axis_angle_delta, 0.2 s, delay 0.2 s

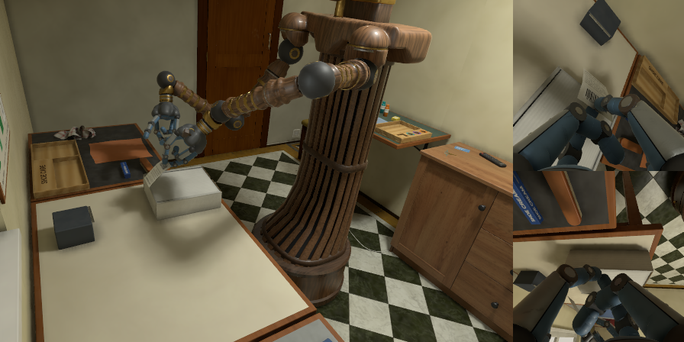R 745 -203 921, 17 45 -88, -63 74 26, 0, tips 0 -7 177, -26 0 114, 0 11 180, -140 0 161. L 825 60 961, 72 -13 -69, 69 -3 72, 0, tips 0 4 175, -26 0 113, 0 -10 179, -139 0 161. Base. Camera 1173 1208 1568, -49 -74 -47, -86 51 9

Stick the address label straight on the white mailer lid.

right position: 3.1 2.1 -0.9; rotation: 0.13 0.66 -0.74 10.3; thumb: 0.0 -0.1 0.0; index: 0.1 0.0 0.0; middle: 0.0 -0.1 0.0; ring: 0.0 0.0 0.0
left position: -4.1 -1.3 -0.6; rotation: -0.02 0.87 -0.49 1.6; gripper: 0.1; thumb: 0.0 -0.6 -0.4; index: 0.0 0.0 0.0; middle: 0.0 1.1 -0.6; ring: -0.1 0.0 -0.1
base: 0.0 0.0 0.0
